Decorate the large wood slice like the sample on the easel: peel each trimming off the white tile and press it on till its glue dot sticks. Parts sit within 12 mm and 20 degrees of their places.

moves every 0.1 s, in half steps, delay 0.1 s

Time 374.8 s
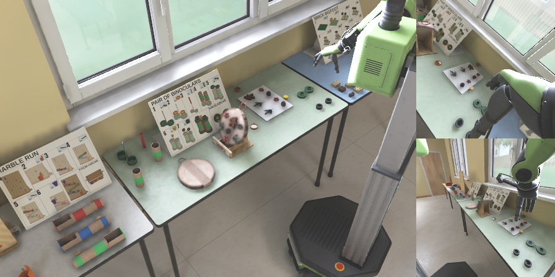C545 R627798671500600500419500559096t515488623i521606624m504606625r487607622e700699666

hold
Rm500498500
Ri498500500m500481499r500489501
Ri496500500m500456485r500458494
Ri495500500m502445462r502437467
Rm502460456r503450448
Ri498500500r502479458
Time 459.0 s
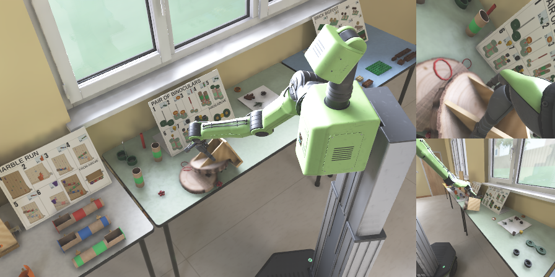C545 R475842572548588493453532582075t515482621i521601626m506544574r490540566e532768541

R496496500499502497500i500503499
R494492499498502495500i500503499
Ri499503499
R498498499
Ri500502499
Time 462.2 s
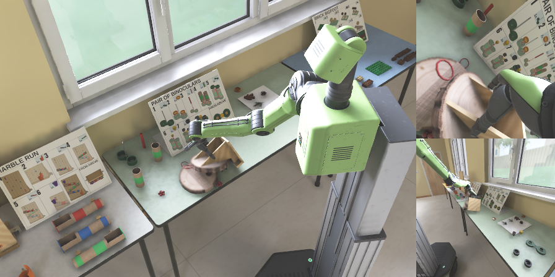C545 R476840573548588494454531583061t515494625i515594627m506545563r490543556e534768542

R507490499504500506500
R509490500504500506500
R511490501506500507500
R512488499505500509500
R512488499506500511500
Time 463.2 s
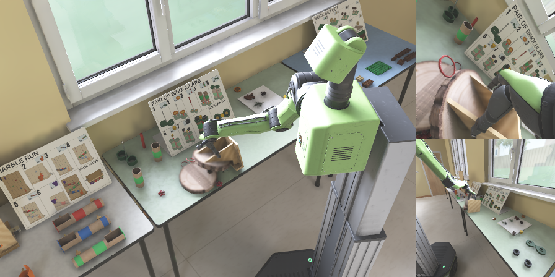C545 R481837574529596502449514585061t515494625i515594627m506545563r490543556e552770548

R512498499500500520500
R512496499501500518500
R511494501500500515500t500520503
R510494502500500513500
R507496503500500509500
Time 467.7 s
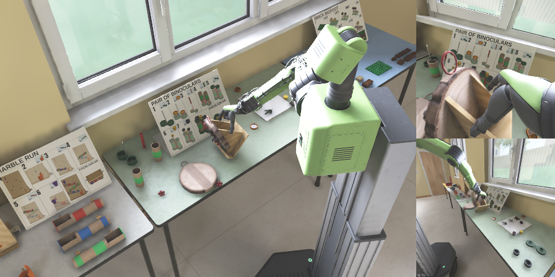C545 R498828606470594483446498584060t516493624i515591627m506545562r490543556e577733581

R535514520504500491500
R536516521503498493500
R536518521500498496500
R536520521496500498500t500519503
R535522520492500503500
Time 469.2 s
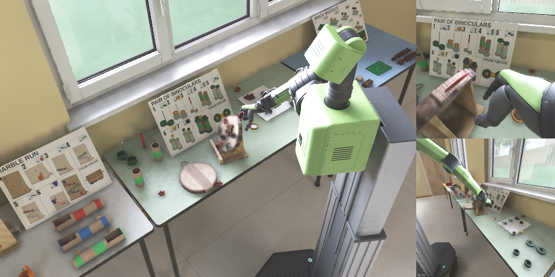C545 R519839618462588471446505584026t515512624i516563626m506544574r490540566e582743574

Rt500509500i500495500
Ri501494500
Rt500505500i501494500
Rt500505500i501494500
Rt500505500
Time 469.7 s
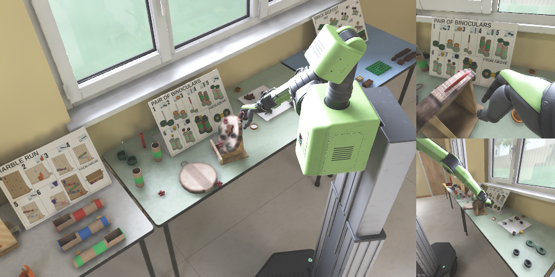C545 R519839618462588471446505584010t515524624i517554626m506544574r490540566e582743574

Rt500506500i500497499
Rt500506500
Rt500506500
Ri499509501
R501500498t500494500i498521501
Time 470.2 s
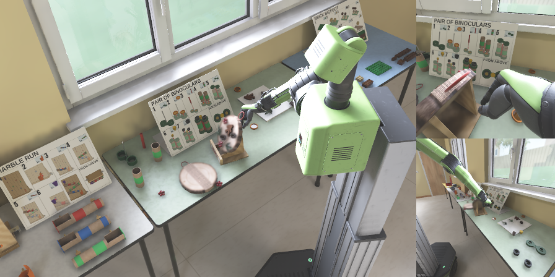C545 R519839618462588471446505584000t515532624i517547624m506544574r490540566e582743574

R501502498t500484500i498528502
R502504496500502500500t500477500i499529499
R501504494499504497500t500474500i500528499
R502504492499504497500t500474500i500527499
R502506492499504497500t500479499i500521498
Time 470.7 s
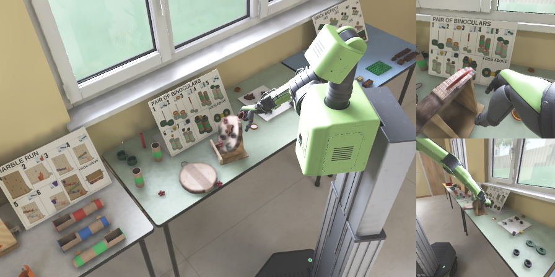C545 R519840617463588471448506585045t515506625i515588626m506544574r490540566e582743574

R502508490499506497500t500486498i500513498
R503508488500506496500
R505508489500506496500i500503499
R506508487500506496500
R506506487500506496500
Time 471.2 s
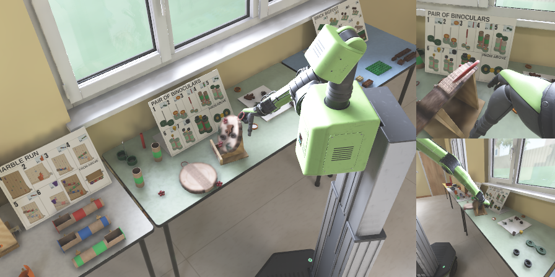C545 R520842614464589473453508588072t515488623i515606624m506544574r490540566e583743574

R504506486499508497500
R504506486499508497500
R506506487499506497500
R505506489499504497500
R505506489499504497500
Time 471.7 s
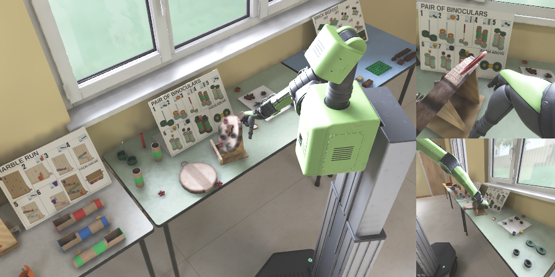C545 R521844611465590474458510590072t515488623i515606624m506544574r490540566e585743573

R504504491499504497500
R504502491499504497500
R503502495
R498502495501502498500
R486504491502502501500
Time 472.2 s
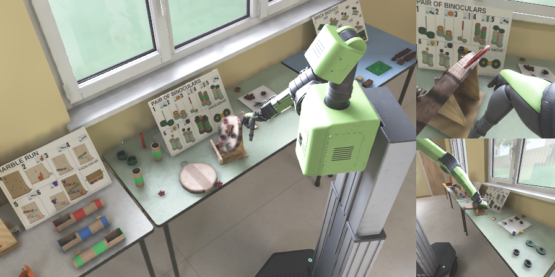C545 R522845609466591474461511592072t515488623i515606624m506544574r490540566e586743573

R473508487503502503500
R470508488503502503500
R474508490
R480506491502502501500
R483506494502502501500
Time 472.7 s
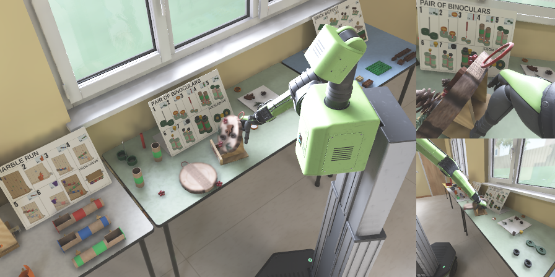C545 R516847607464590477463509592072t515488623i515606624m506544574r490540566e585747571

R488504497
R493502497
hold
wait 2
Rt500505502i500495502
hold
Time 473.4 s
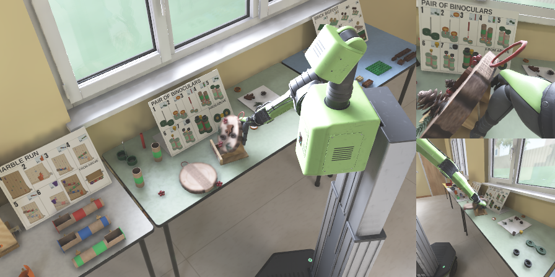C545 R514848606464591478463508593073t515487623i515606624m506544574r490540566e584749569

Rt500501500
Rt501504501i500496501
Rt502509502i500490502m500500497r500500498
Rt501516503i500485503r500500497
Rt500515503i500486503m500500497r500500497
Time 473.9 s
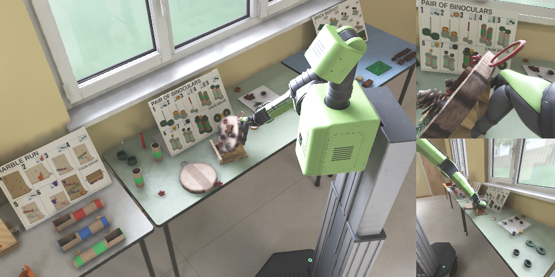C545 R514848606464590478463508593066t515491624i515600625m506544574r490540566e584749569

Rt500517503i500485502m500500497r500500497
Rt501517502m500500497r500500497
Ri501490500m500500497r500500497
R500500500m500500497r500500497
R501498503499500502500t500502500i500497500m500500497r500501497
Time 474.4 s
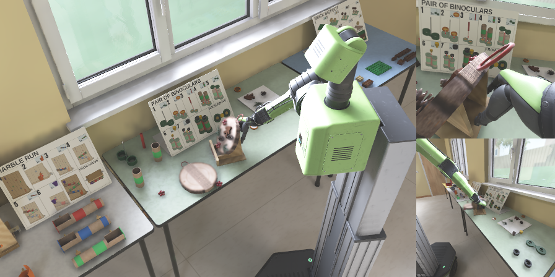C545 R514848606464591478463508593038t515511627i515583628m506544569r490540561e584749569

R504498506t500503499i500496499m500500497
R504500511498498504500m500500497r500501498
R507500514498498504500i500497499r500501498
R509500515497498505500t501514496i501484496m500501498
R506500511498498504500t501516496i501484496r500501499
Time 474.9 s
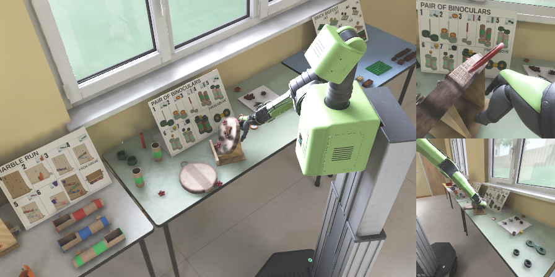C545 R514848608462589476462508592032t515514626i516579627m506544564r490542557e583749569

Rt500504499i500494499m500499511r500498510
Rt499500501i499501501
Ri499501502
Rt499502501i499498501
Rt500505500i500496500
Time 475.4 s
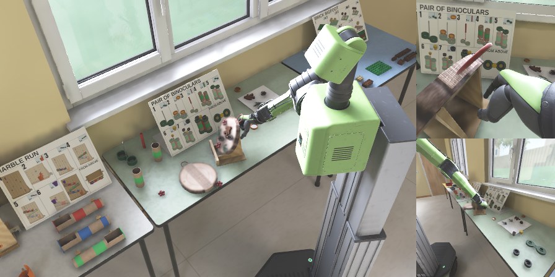C545 R515848609461589475461508592016t515524624i515567625m506543574r490540566e583750569

Rt500506500i500494500
Rt500506500i500494500
Rt500504500i500495500
Rt500504500i501494500
Rt500505500i501494500
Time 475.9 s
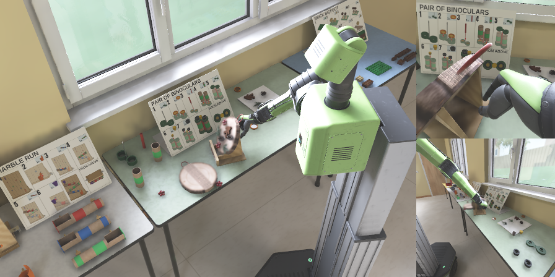C545 R515848609461589475461508592005t515532625i515560626m506543574r490540566e583750569

Rt500505500i501494500
Rt500505500i501494500
R503498499t500505500
R510498492499496497500t500505500
R519496482498494495500t500502499i500498499
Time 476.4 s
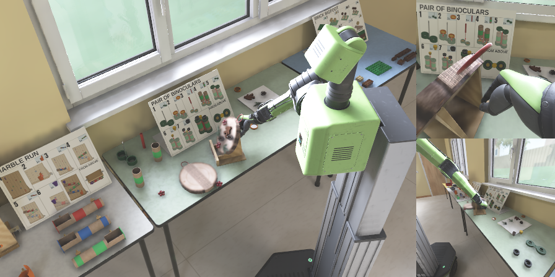C545 R515848609461589475461508592000t515538625i517552626m506543574r490540566e583749569

R530494472498492490500t501508497i501491497m500500499r500500499
R539490463498490486500t501507498i501492498m500500497r500500497
R543490449499492482500t501505499i501495499
R542490438500494480500m500500497r500500497
R535490430500496480500t500505499i500497499m500500497r500501498
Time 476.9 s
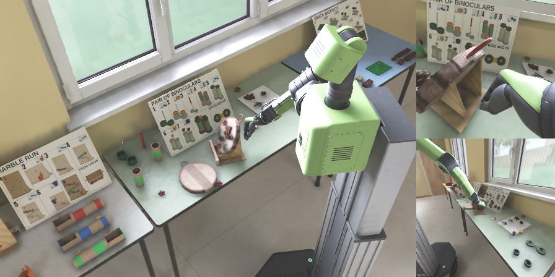C545 R524846601472592472456514589000t515539625i517550625m506543572r490540564e589742573

R525490426501496483500t500505498r500501498
R515492421504496486500
R506494419506496487500m500500499
R498496420505498489500
R488498422506496492500
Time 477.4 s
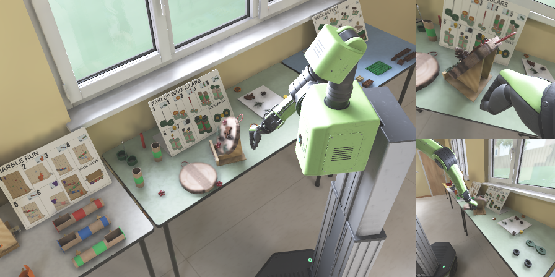C545 R530845582486596474456517588000t515540624i517551626m506543569r490541561e594738573

R478502424506496492500
R468504426507496490500i501496499
R457506432508496488500t501504499
R449506439507498485500
R439506445507498485500
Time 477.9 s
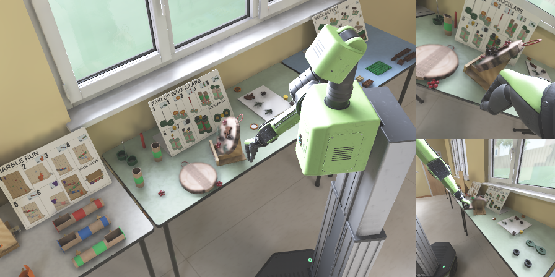C545 R523845563496598480455516588000t515540624i517551626m506543568r490541561e597752561

R432508456506496483500t500504498
R427510468504496482500
R422510479503496484500
R420508492503496484500i501497499
R421508503504496482500
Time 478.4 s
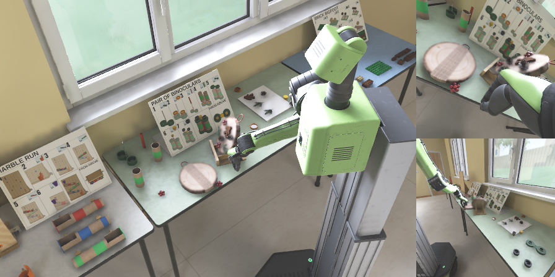C545 R506847553511598485455519587000t515539624i517551625m506543568r490541561e582770546

R422510517503496484500
R425512529503494484500
R432514541503494484500i500499499
R442516550503494484500
R455524559503494484500t500504499
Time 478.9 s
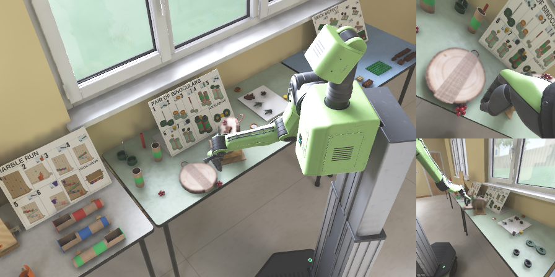C545 R486851558527595488454524586000t515539624i518549625m506543568r490541561e556775539

R469528563502494486500
R484528559501496487500
R496526551501496489500t500504498i500501500
R501520540500496491500m500500501
R503514528498498495500
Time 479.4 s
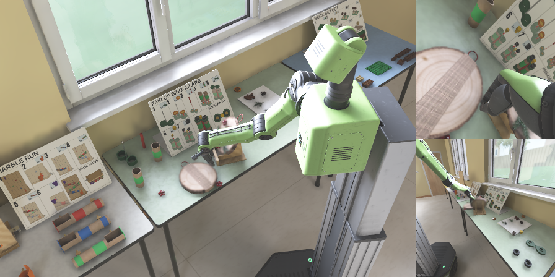C545 R479858572540591490454530583000t514538624i518549625m506543568r490541561e534770539

R502508519499500497500
R504504511499500497500m500500499
R502502505
hold
hold
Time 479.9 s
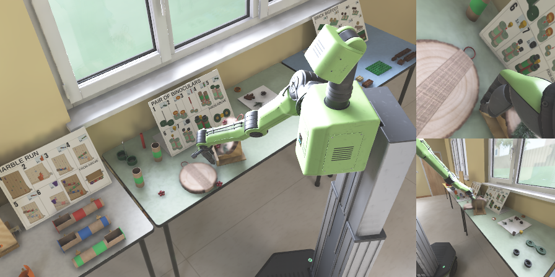C545 R479860577544589489454533583000t514537624i518549625m506543568r490541561e527767539

hold
R509502509
R516506518503500499500
R518506517
R515502509502498496500
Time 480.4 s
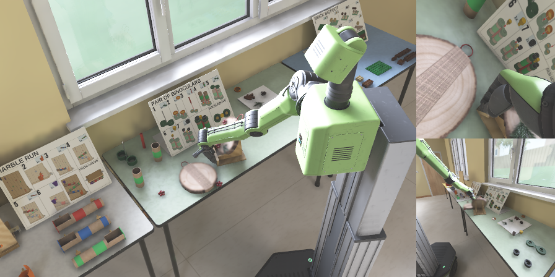C545 R481861579544589490454532583000t515538624i518549625m506543568r490541561e527766540

R517500506
R517500506502498496500
R519500507503498495500t500504499
R518500508501496494500i500502500
R523500508503496495500
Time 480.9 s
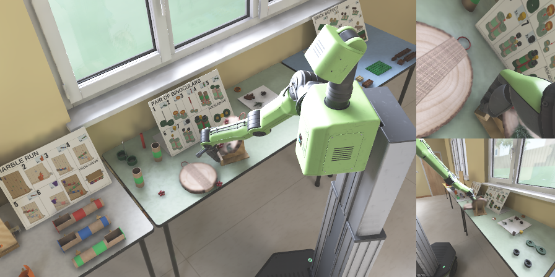C545 R486861581547588492454532583000t515537624i518549625m506543568r490541561e530767541

R523500508503496495500
R523500508503496495500i500502500
R520500509502496496500i500502500
R518500508502496496500i500502500
R519500507502496496500t499503498i500502500
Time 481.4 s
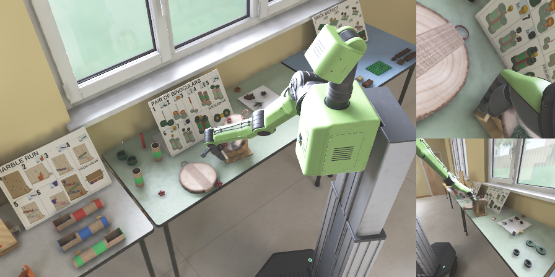C545 R491861584551586496452533581000t515537624i518549625m506543568r490541561e534769542

R517500506502496496500i500502500
R514500504i500502500
R507500503501498498500i500502500
Rt500504499i500502500
R500500500i500502500
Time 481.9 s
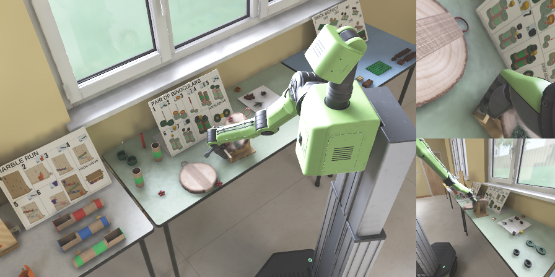C545 R495861585554584498451533581000t515537623i518548625m506543568r490541561e538769543

Ri500502500
Ri500502500
R501500503i500502500
R504500506i500502500
R508500510i500502500
R511500514503500499500i500502500
R510500516i500502500
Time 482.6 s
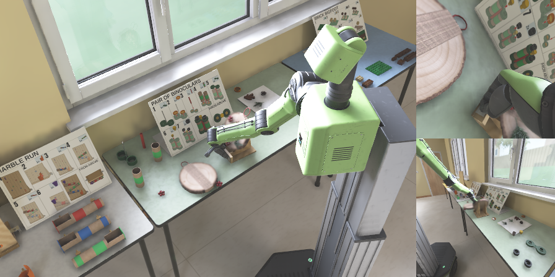C545 R496861586554584498451533581000t515537623i518548625m506543568r490541561e538769544

R511500514i500502500
R510500511503500499500i500502500
R507498510i500502500
R498498504500500500500i500502500
R491498496i500502500
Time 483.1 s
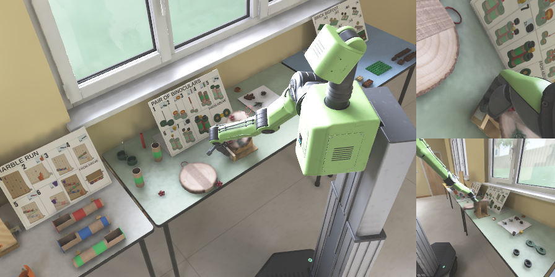C545 R498861590554584500451532581000t515537623i519548625m506543568r490541561e539769545

R481488484i500502500
R474476475i500502500
R472462470i500502500
R473452463i500502500
R475446460i500502500
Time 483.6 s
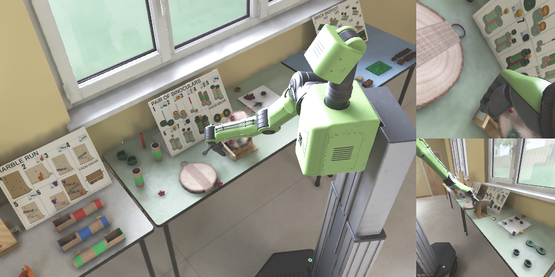C545 R492855584554584500451532581000t515537623i519548625m506543568r490541561e539769545

R475448458i500502500
R479458464i500502500
R484472473498500499500
R491486485
R496496494
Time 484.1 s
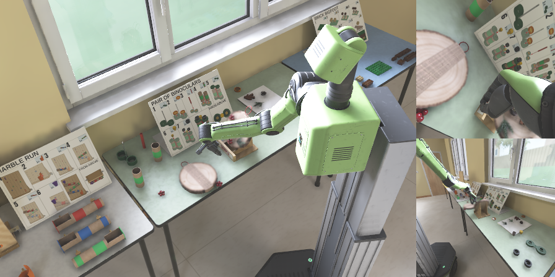C545 R487844575554584499451532581000t515537623i519548625m506543568r490541561e543770544

hold
hold
B500500501
B500500508
B500500522
R498498499 B500500538
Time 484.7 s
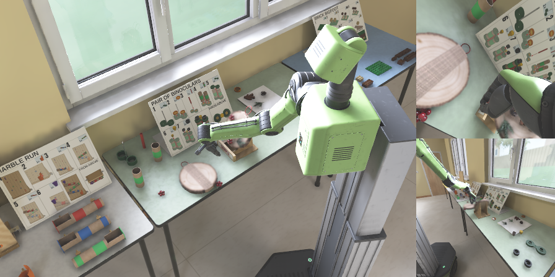C545 R486844574554584500450532580000t515537623i519548625m506543568r490541561e542770544

R497498497 B500500552
B500500563
R499500497 B500500570
R498500499500498500500 B500500573
B500500573
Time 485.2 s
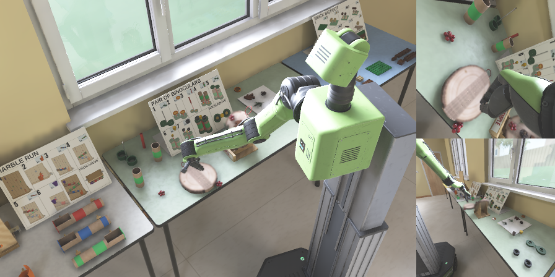C545 R464844550553584511434533568000t515537623i519548625m506543568r490541561e527770534

B500500568
B500500560
R502500501 B500500549
B500500535
B500500519
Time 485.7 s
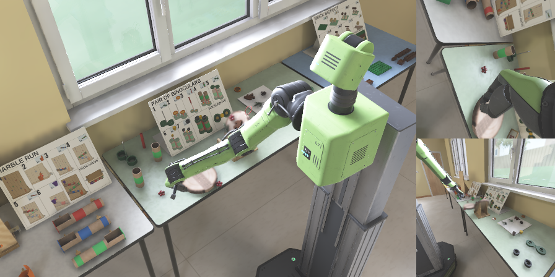C545 R448844521549584523420533551000t515537623i519548625m506543568r490541561e512770518

R501500503
R501500503500502500500
hold
hold
Ri500502500
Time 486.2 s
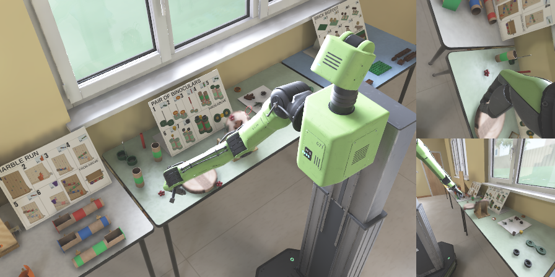C545 R447844519549584524420533550000t515537623i519548625m506543568r490541561e510770516

hold
hold
R510502507502510505500t500501500i500504501
R522506515501520512500t499492501i499514503m500500503r500500502
R536508523503528517500t500482500i498527503m500500505r500499504
R544508529503536521500t500480500i497526501m500500506r500499505
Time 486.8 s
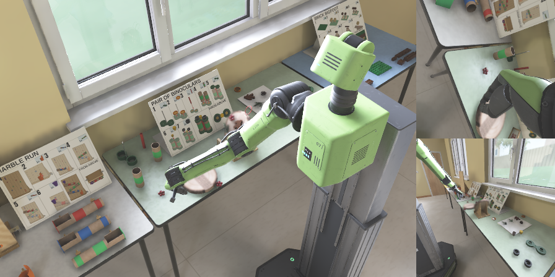C545 R448845520548585522422530554000t515537623i519549625m506543568r490541561e512771518

R551508532503544526500t500487500i497519499
R557506535504548528500t500495500i498507497
R558502536504548530500
R558500536504548530500t500501500i500499499
R560496537504550530500
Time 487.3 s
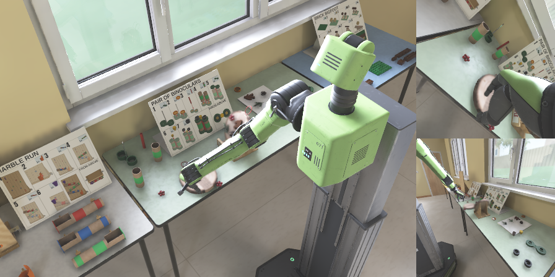C545 R462847528531595508445511583028t514517624i515576626m506543575r490540566e525771529

R561494535505550531500
R561492535505548531500t501501501
R561492535505548531500
R564496534505550531500t501502501i500499500
R565500532504550530500t500501500
